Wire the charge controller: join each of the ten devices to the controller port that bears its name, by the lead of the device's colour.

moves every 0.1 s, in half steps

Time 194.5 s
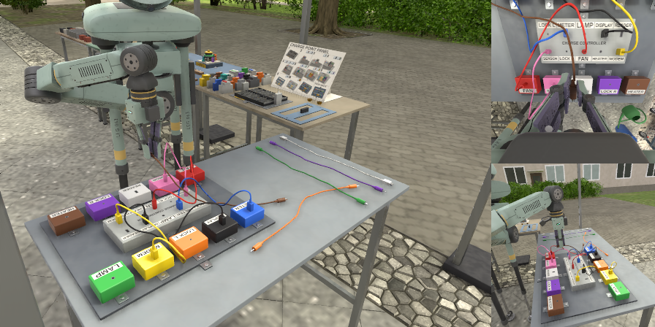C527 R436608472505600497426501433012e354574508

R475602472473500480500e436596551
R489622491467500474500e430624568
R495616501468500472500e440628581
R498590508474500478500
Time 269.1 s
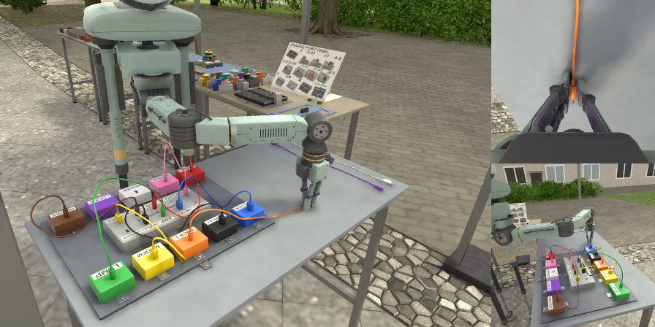C527 R552650483500600500442500581012e461593482

hold
hold
R500486500500496500500
R500466500500490500500
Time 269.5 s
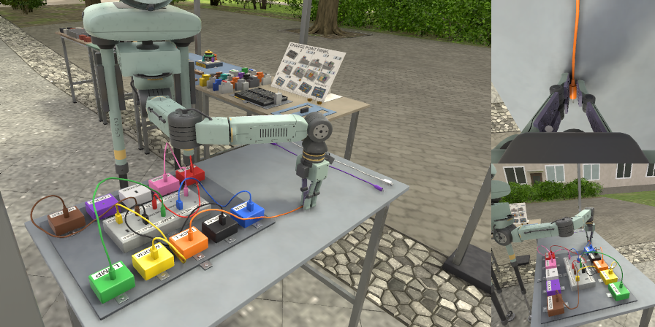C527 R552649483500600500441500581012e461592482

R501434498500482500500
R501408498500474500500
R503390499500470500500
R501386498500468500500
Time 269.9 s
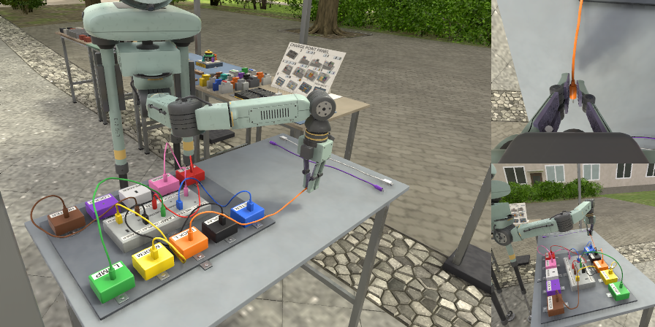C527 R552630482500600500428500569012e462583484

R496386495500464500500
R484390491500458500500
R454416480499450502500
R423446469499444502500
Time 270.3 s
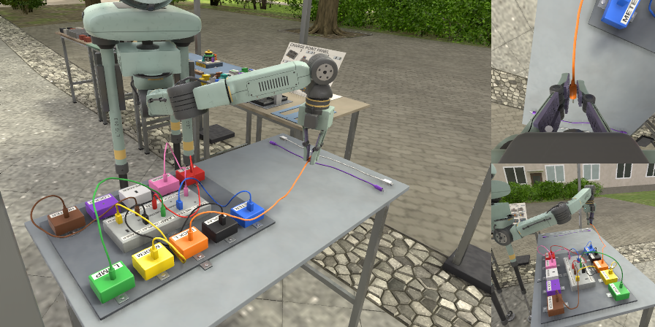C527 R547608480500600500410500543012e461573486

R404476458500444500500e409488466
R398492457500444500500e396488468
R393502457502444501500e396496472
R392502458502444501500e401508475
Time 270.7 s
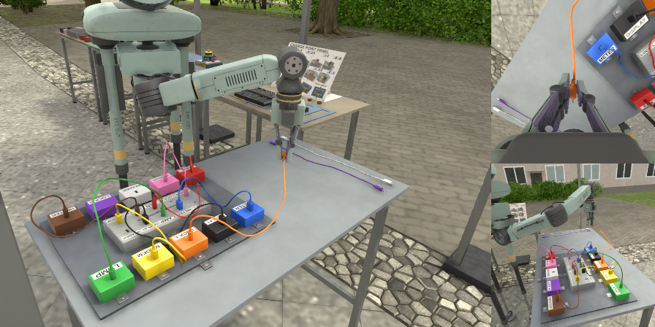C527 R526604471501600500400501503012e440570479

R394502459501444503500e400500486
R396502460501446503500e401492496
R394502459501446503500e402502498
R398506461500446500500e403502504
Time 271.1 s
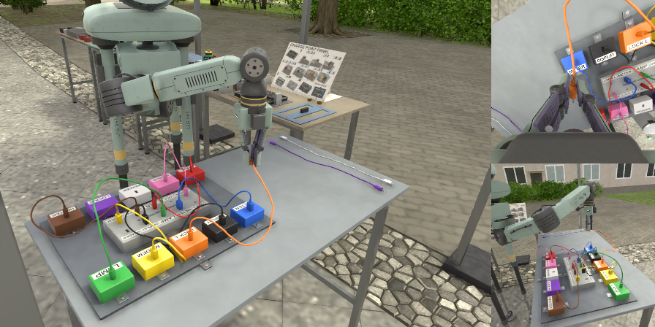C527 R504604463500600500407500463012e418571477

R399522462495448497500e392504511
R410542468488454493500e389524512
R440574479479470485500e395552511
R468600491471484479500
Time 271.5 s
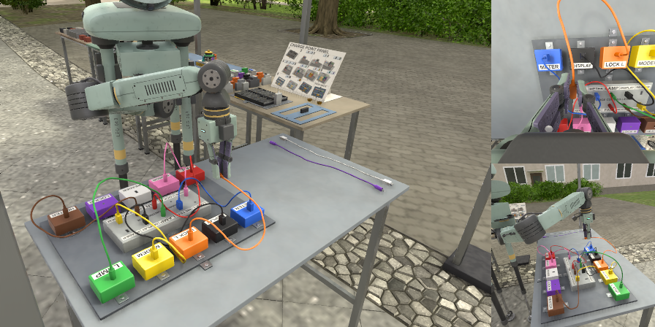C527 R485614456508599491424500435012e395576479

R488610500468494475500
R495606504471498474500
R495584509480500479500
R492556509487500486500
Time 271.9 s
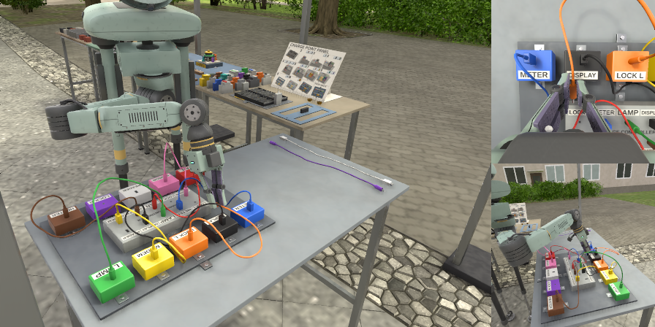C527 R483636457525593472426500433012e379591483

R491526511
R490502513502500501500
R491488508508500507500
R491482508510500510500
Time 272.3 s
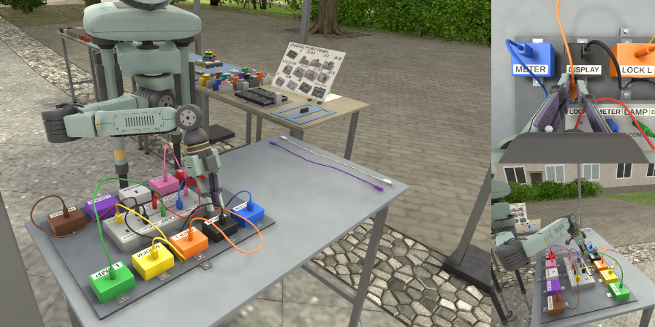C527 R481638459526592471426500433012e376593485

R488484514512500511500
R486486517514502512500
R486490517514502512500
R488490514510500510490
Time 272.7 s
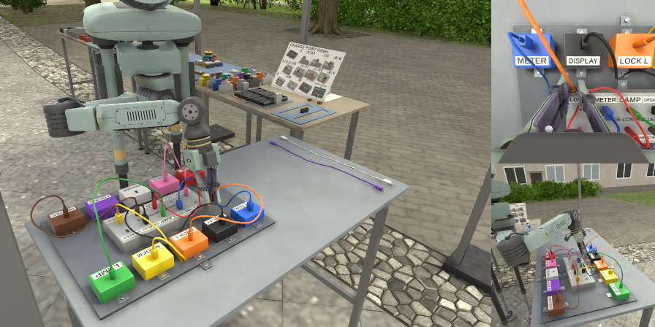C527 R479635462519596479426500433012e378588484

R493478508508498507500
R496458502507500504500
R501428498507500504500
R502402497506502506500
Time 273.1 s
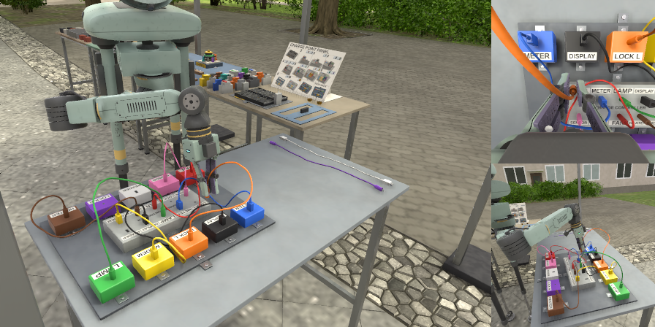C527 R478626463515598484426501433012e381583484

R498388499506506506500
R491390504506514506500
R466428515502534504500
R447478525497552501500
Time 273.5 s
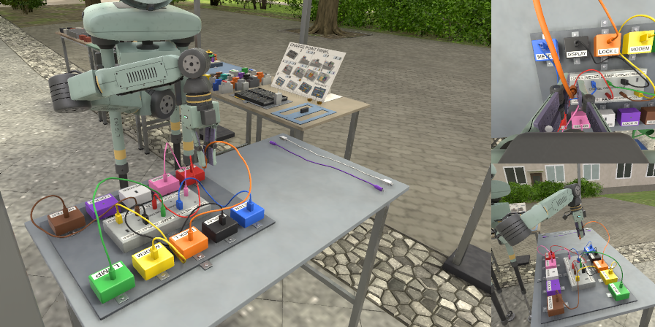C527 R475605464509599486418500443011e383570486

R453542521493544496500
R472588512491526495500
R489604503491510495500
R496594502491502495500
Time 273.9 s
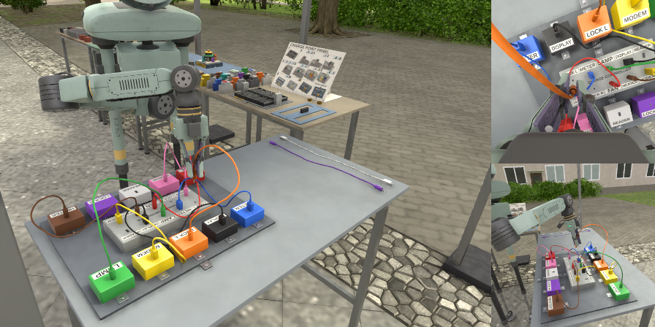C527 R468619467509597478407500463011e374575490

R500566504493500496500
R501538503
R500518500498500499500
R500512500
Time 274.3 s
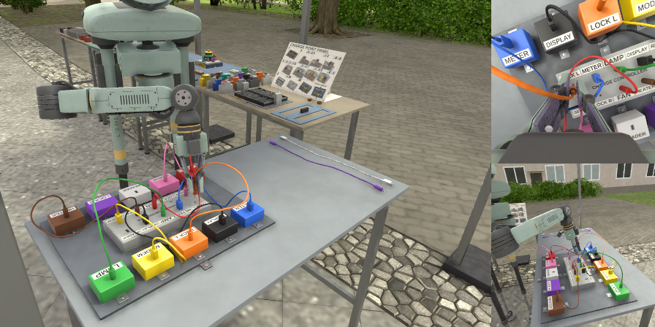C527 R468630467510596475407500463011e372579490

hold
R500502500
hold
hold
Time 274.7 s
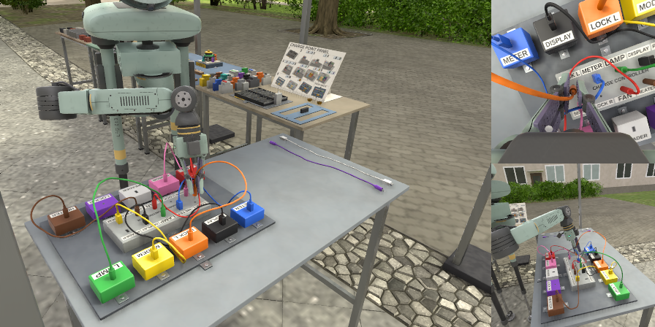C527 R468630467511596475407500463011e372580490

hold
hold
hold
hold
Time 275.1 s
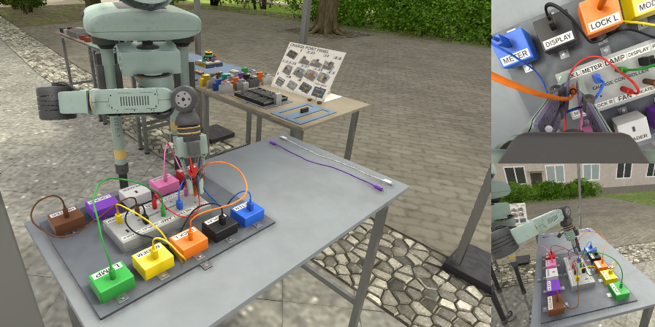C527 R468630467511596475407500463011e372580490

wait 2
R500502500
R500504500
R501506498
R501510498
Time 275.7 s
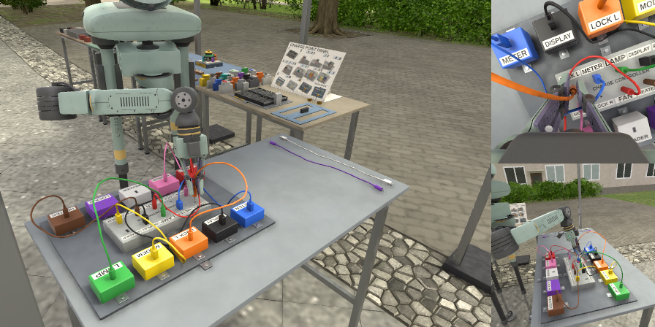C527 R468631467510596475407500463011e372580490

R500512500
R500510500
R500510500
R500510500
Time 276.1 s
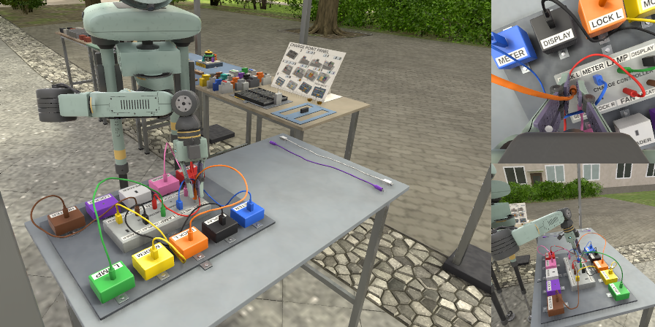C527 R468633467510596475407500463011e372581489

R500512500
R500514500
R500514500
R500514500
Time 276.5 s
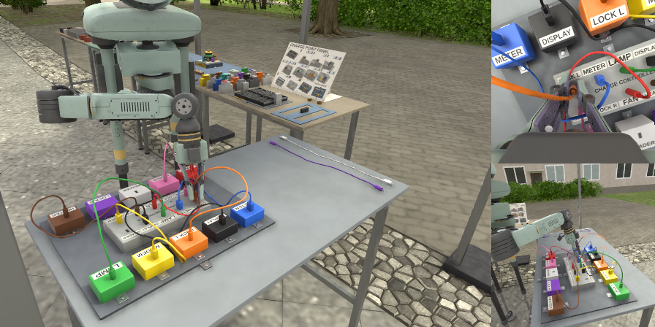C527 R468635467511596475407500463011e371582489

R500516500
R500518500
R500516500
R500516500
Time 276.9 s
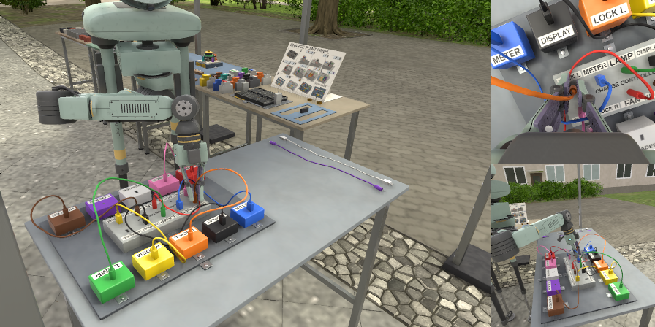C527 R468636467511596474407500463011e371583489

R500520500
R500522500
R501502498500500500500
hold
hold
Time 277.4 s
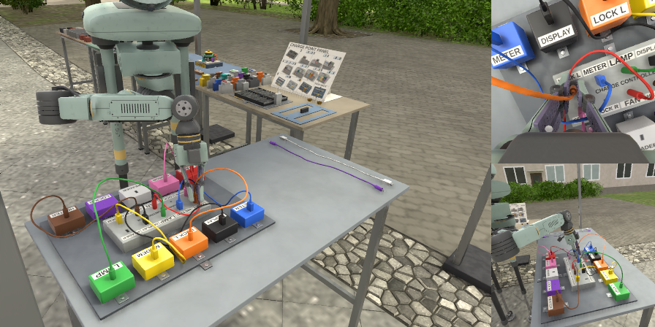C527 R468636467511596474407501463011e371582489

R501502498500500500500
hold
hold
R500500500
R500498500499500502500
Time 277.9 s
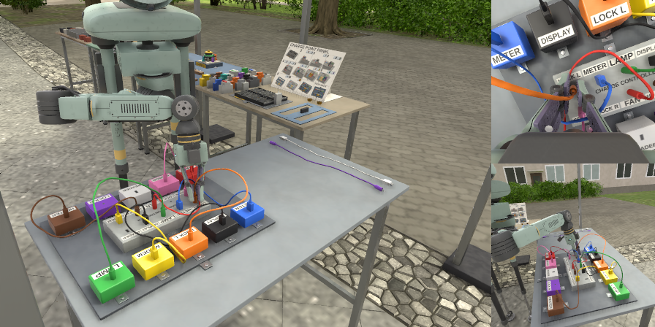C527 R468636467511596475407500463011e371582489

R500496500
hold
hold
R500500500
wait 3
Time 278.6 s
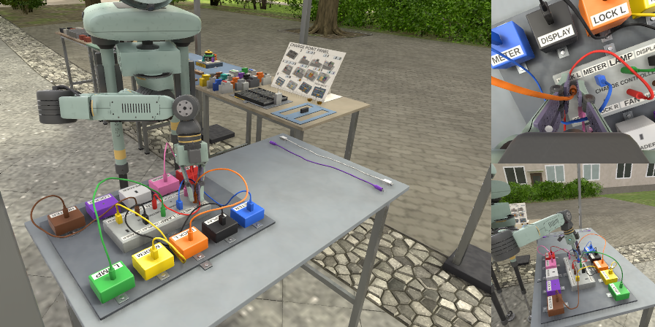C527 R468636467510596474407500463011e372582489

R500500500500500500510
hold
hold
hold
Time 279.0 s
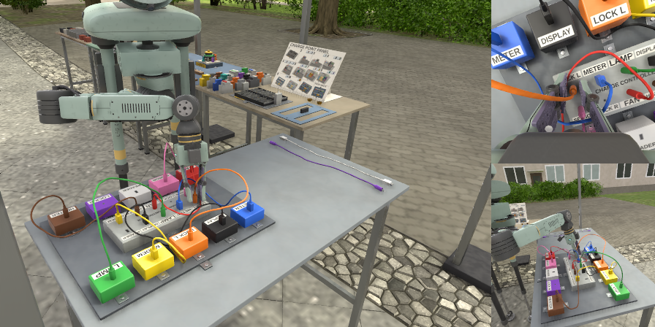C527 R468636467510596474407500463022e372582489

R501496498497500498500
R503488490489500496500
R506476482482500492500
R510466475475500490500
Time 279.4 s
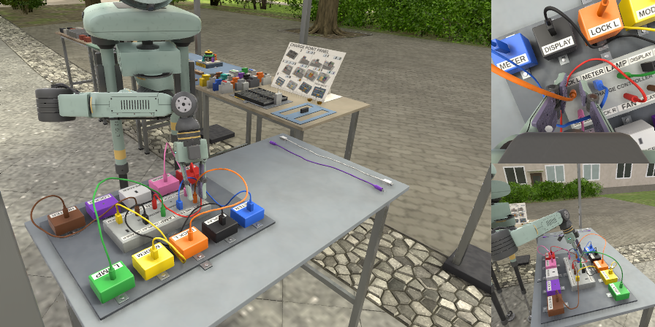C527 R469633465514593465407500463022e371581490

R510452475475500490500
R507436483485500494500
R500428500498500499500
R490436525510500503500
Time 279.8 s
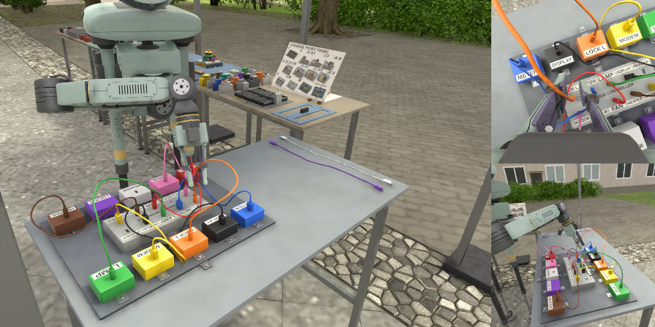C527 R470619463517589458407500463022e370576492

R481448549517500507500
R474462561520500509500
R474474561521500508500
R482488543517500507500
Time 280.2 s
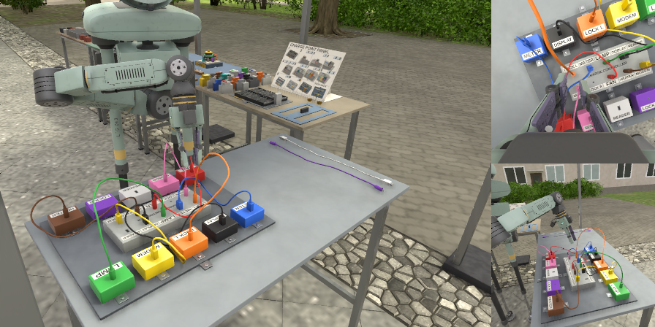C527 R465611475512595471407500463022e369571495

R489494526511500504500
R496498514
R499498506503500502500
hold
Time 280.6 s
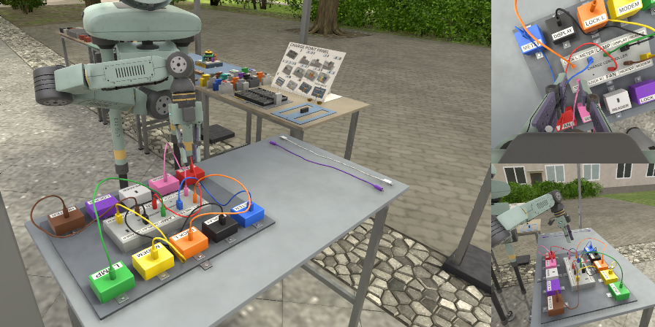C527 R464611478510596475407500463022e369570495

hold
hold
hold
hold
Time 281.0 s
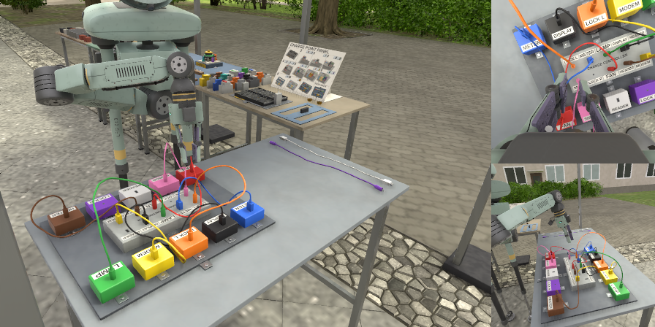C527 R464611478510596475407500463022e369570495

hold
hold
hold
hold
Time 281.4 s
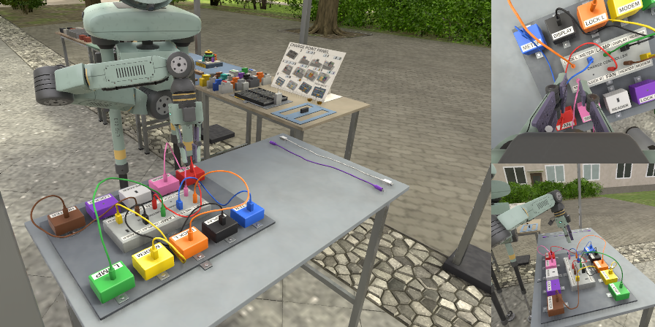C527 R464611478510596475407500463022e369570495

R500486500503500502503
R501466503508500502500
R509440512516500505500
R519430527523498509500
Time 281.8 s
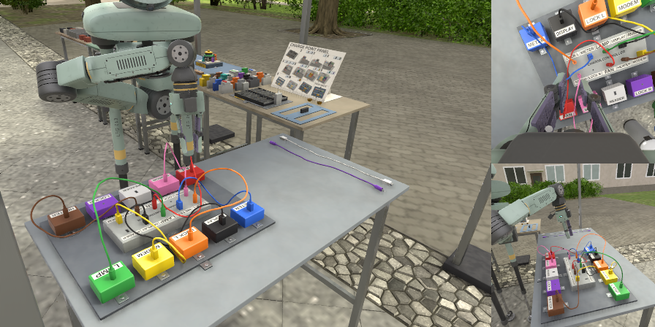C527 R465601479507598483407501462025e372566494

R539452560518494508500
R556484588512494507500
R562508601509492505500
R563518603508492502500e578498464
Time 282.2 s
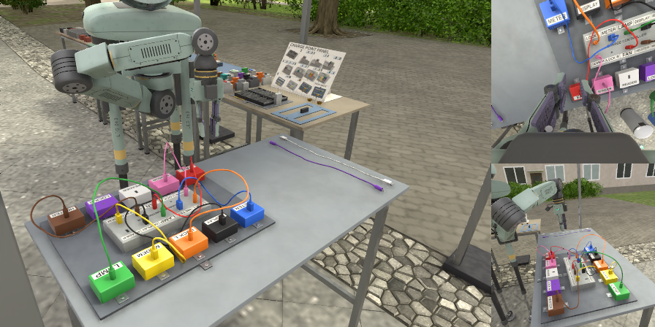C527 R477599498503600492409499458025e386558491

R563522603508492502500e587504462
R563522603506492501500e601510461
R563520603505492503500e608504470
R563518603508492502500e622514473
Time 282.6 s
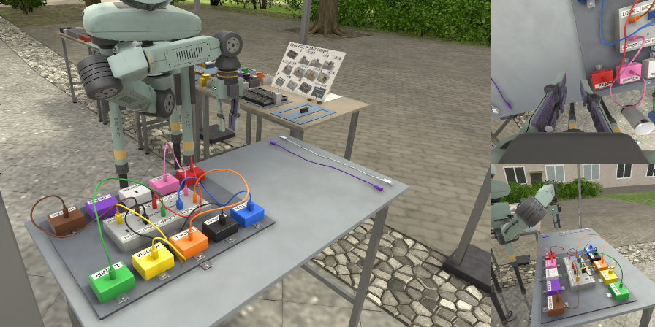C527 R490603520501600496412499452025e407559483

R563512603508492502500e624508486
R564508604510492503500e633514494
R564502604510492503500e631506509
R564498604510492503500e625498524
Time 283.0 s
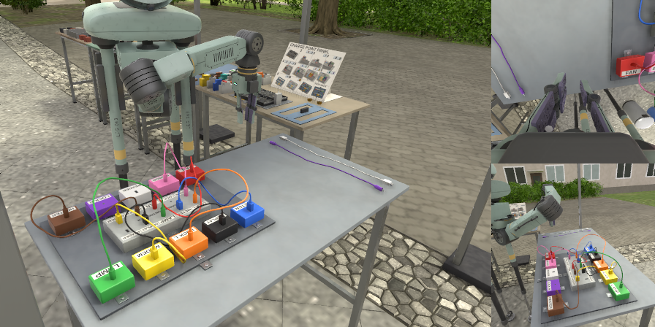C527 R504604542498600502415499447025e435561482

R563490603509492505500e628510530
R564486604510492506500e625510540
R564486604513492505500
R563484603511492504500
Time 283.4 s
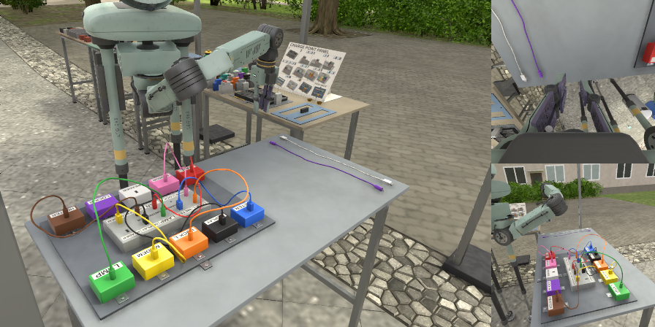C527 R517601565492599510418499442025e461561491

R562482601510492506500
R562482601510492506500e602520571
R563492599509492505500e597530572
R560512595508492502500
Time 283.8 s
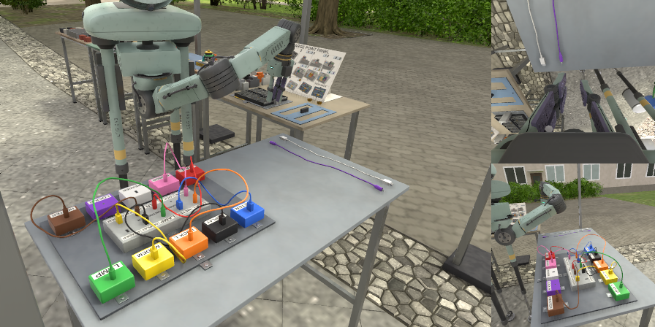C527 R530598586486598515422499437025e483563507

R544552572499492497500
R525590540492492491500
R510610515489494487500
R503618502487496486500
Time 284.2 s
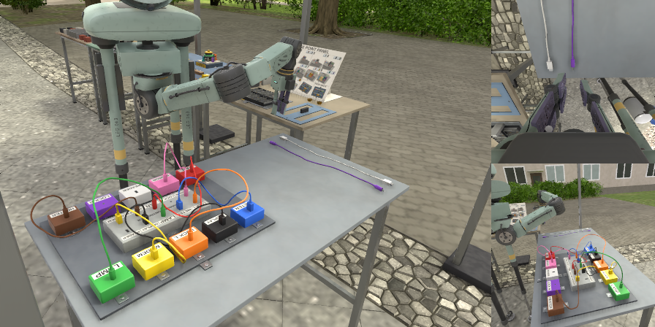C527 R535618595491599508426499433025e492569515

R500614500487496486500
R500600500489494487500
R498570499492496491500
R498542499494498494500
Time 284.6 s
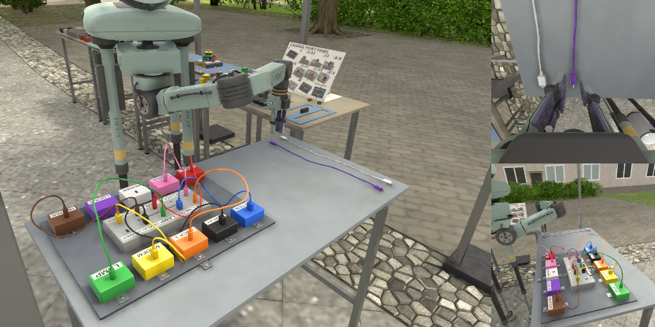C527 R535637595499600500428499431025e494574515

R500520500
R500508500
R501502498
hold
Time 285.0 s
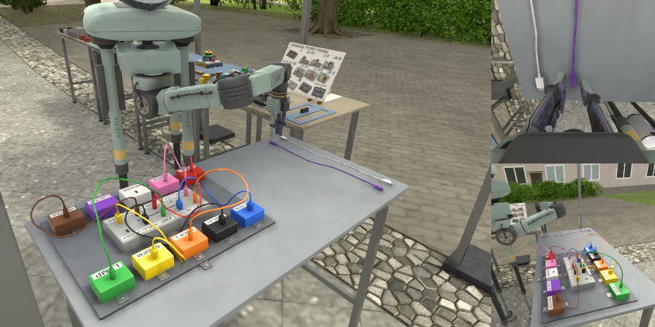C527 R535639595500600500428500431025e494575515

R500500500
hold
R500502500
R500512500
R501524498
R501536498
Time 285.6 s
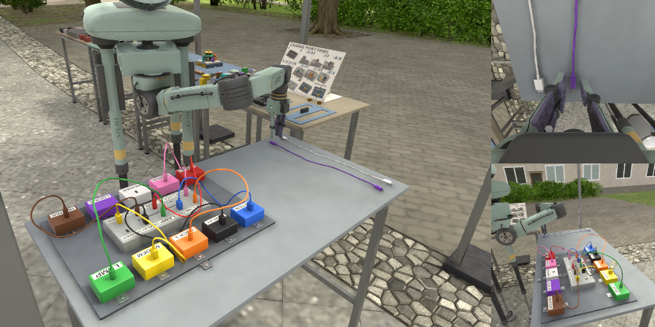C527 R535641595500600500428500431025e494576514

R501542498
R500536500
R500526500501500498500
R498514499
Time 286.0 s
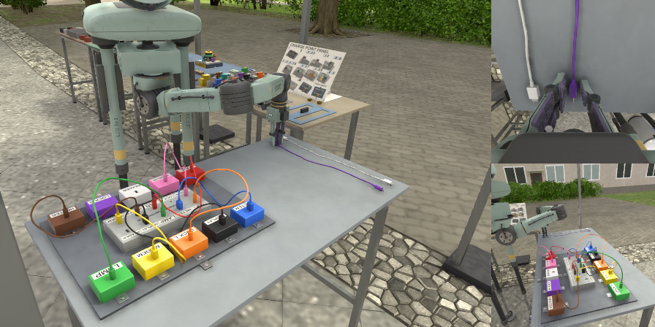C527 R535649595500600500428500431025e495580514

R499506497500500500485
hold
R502500501
hold
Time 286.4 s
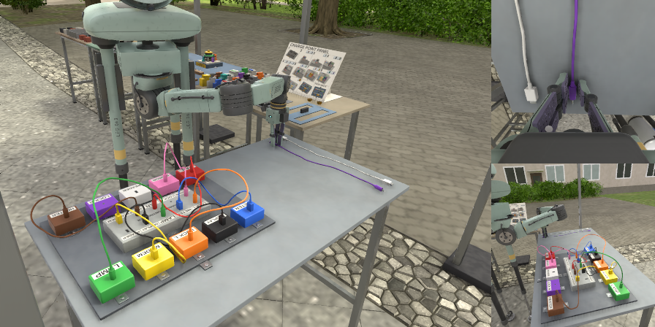C527 R535650594500600500428500431014e495580514

hold
hold
hold
hold
R500482500
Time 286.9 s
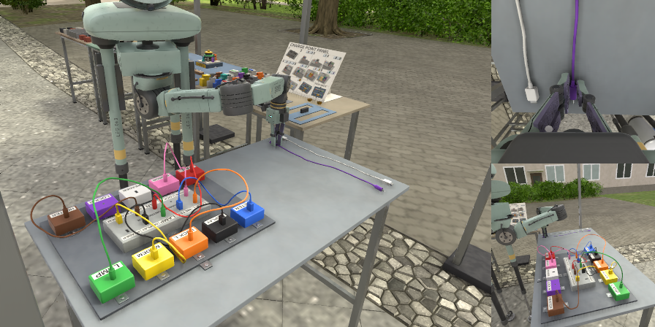C527 R535649595500600500428500431012e495580514

R500460500
R500428500
R500400500500502500500
R500378500
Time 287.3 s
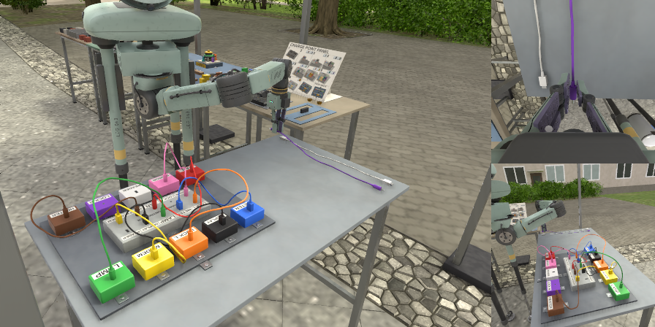C527 R535632594500600500427500432012e493573514

R497376498
R490376490
R478390474
R454424443
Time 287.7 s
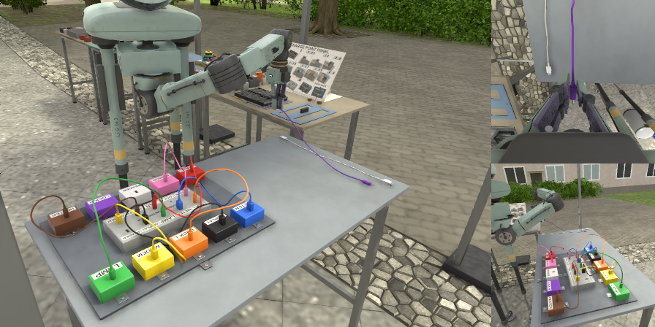C527 R532607591501600500427501431012e488562514

R434466415
R422492399
R419504396
R420508398
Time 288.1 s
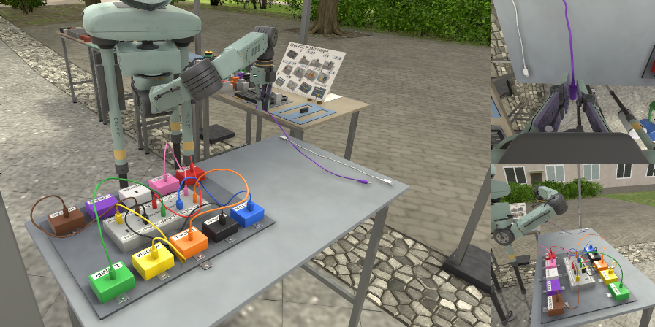C527 R516605570501600500427501431012e471562497

R419510396
R420508398499502502500
R420508398e382532441
R418508397e356512454
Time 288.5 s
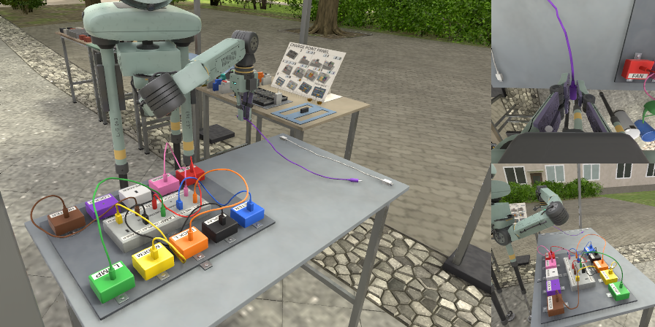C527 R498606548501600500427501432012e447569481

R418506397e341500471
R418502397497500501500e345508484
R420502398e342506501
R420500398496502500500e336496520
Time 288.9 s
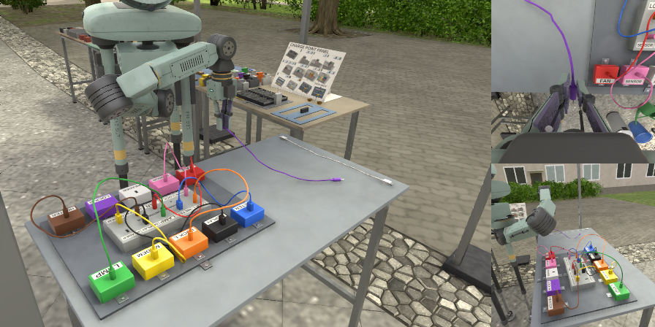C527 R481606526502600499427501432012e413571477

R417498399495502497500e338494540
R419496400495500497500e349496553
R420496398e364496562
R418496397494500499500e378498571
